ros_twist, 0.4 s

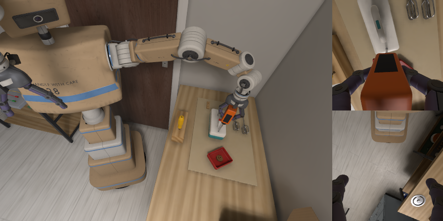R 284 -13 471, 0 0 -100, 0 100 0, 126, tips 0 -74 146, 0 74 147. L 284 719 233, 0 1 -100, 63 78 1, 35, tips 0 25 145, 0 -27 145. Base. Camera 649 299 838, -60 16 -78, 22 98 3

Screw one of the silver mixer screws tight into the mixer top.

right_twist: {linear: {x: 0.000, y: 0.000, z: 0.000}, angular: {x: 0.00, y: 0.00, z: 0.00}}
right_gripper: {position: 0.126}
right_thumb: {thumb_x: 0.000, thumb_y: 0.000, thumb_z: 0.000}
right_index: {index_x: 0.000, index_y: 0.000, index_z: 0.000}
left_twist: {linear: {x: -0.001, y: 0.000, z: -0.005}, angular: {x: 0.00, y: 0.00, z: 0.00}}
left_gripper: {position: 0.021}
left_thumb: {thumb_x: 0.000, thumb_y: 0.000, thumb_z: 0.000}
left_index: {index_x: 0.000, index_y: 0.000, index_z: 0.000}
cmd_vel: {linear: {x: 0.000, y: 0.000}, angular: {z: 0.000}}
